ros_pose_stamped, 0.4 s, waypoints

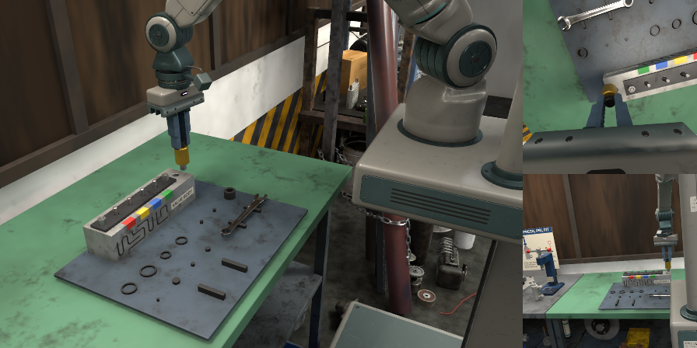R 537 250 154, -1 -1 -100, 19 98 -1, 15. Base. Camera -16 968 556, 40 -79 -47, -89 -45 0
pose: {position: {x: 0.5367, y: 0.2495, z: 0.1537}, orientation: {x: -0.093, y: -0.996, z: 0.005, w: 0.006}}
gripper: {position: 0.0149}
base: {forward: 0.0000, left: 0.0000, turn_left: 0.000}

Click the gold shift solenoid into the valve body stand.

pose: {position: {x: 0.5494, y: 0.2565, z: 0.1463}, orientation: {x: 0.003, y: -1.000, z: 0.003, w: 0.002}}
gripper: {position: 0.0001}
